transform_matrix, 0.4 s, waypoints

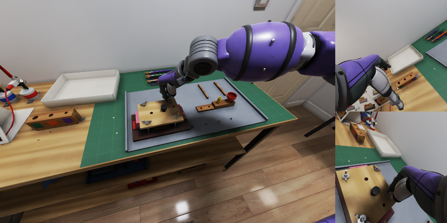R 520 -104 103, 0 0 -100, 86 51 0, 1, tips 12 37 125, 19 48 123, 4 58 124, -13 60 123. L 477 353 328, 0 0 -100, -100 0 0, 96, tips 15 12 123, 21 -106 124, 4 -106 125, -13 -107 122. Base. Head -14 48. Camera 177 -19 422, 65 -16 -74, -24 -97 0
right matrix: -0.515 0.857 0.004 0.520 0.857 0.515 0.003 -0.104 0.000 0.005 -1.000 0.103; gripper: 0.001; thumb: 0.012 0.037 0.125; index: 0.019 0.048 0.123; middle: 0.004 0.058 0.124; ring: -0.013 0.060 0.123
left matrix: 0.001 -1.000 0.000 0.477 -1.000 -0.001 0.000 0.353 0.000 0.000 -1.000 0.328; gripper: 0.096; thumb: 0.015 0.012 0.123; index: 0.021 -0.106 0.124; middle: 0.004 -0.106 0.125; ring: -0.013 -0.107 0.122
base: 0.000 0.000 0.000
head: -0.244 0.837

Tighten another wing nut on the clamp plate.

right matrix: -0.403 0.915 0.003 0.523 0.915 0.403 0.000 -0.104 -0.001 0.002 -1.000 0.103; gripper: 0.000; thumb: 0.021 0.073 0.107; index: 0.020 0.041 0.120; middle: 0.004 0.051 0.122; ring: -0.012 0.050 0.119
left matrix: 0.001 -1.000 -0.001 0.477 -1.000 -0.001 -0.001 0.353 0.001 0.001 -1.000 0.328
